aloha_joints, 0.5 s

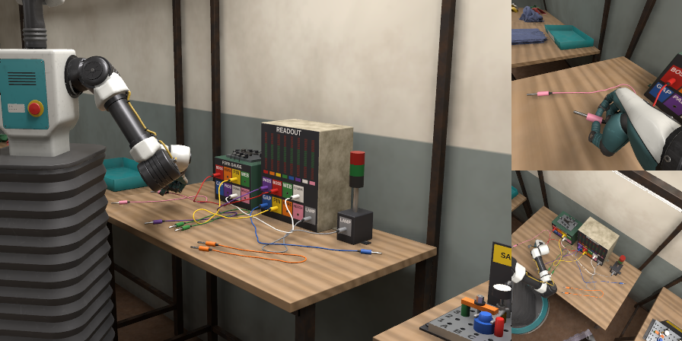R joints -24 36 123 41 -49 28, 349 -261 906, 3 46 -89, 100 -6 0, 2, tips 17 34 106, 18 57 107, 6 45 63, -10 41 57, -22 41 52. Torso joints 457. Base. Camera -1635 -869 1435, 97 13 -21, 13 -99 0
[-0.424, 0.631, 2.139, 0.716, -0.854, 0.496, 0.02, 0.017, 0.034, 0.106, 0.018, 0.057, 0.107, 0.006, 0.045, 0.063, -0.010, 0.041, 0.057, -0.022, 0.041, 0.052, 0.457, 0.000, 0.000, 0.000]

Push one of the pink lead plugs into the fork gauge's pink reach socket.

[-0.559, 0.503, 2.260, 0.010, -0.947, 1.313, 0.00, 0.020, 0.051, 0.097, 0.021, 0.043, 0.099, 0.006, 0.045, 0.063, -0.011, 0.043, 0.056, -0.021, 0.041, 0.052, 0.457, 0.000, 0.000, 0.000]
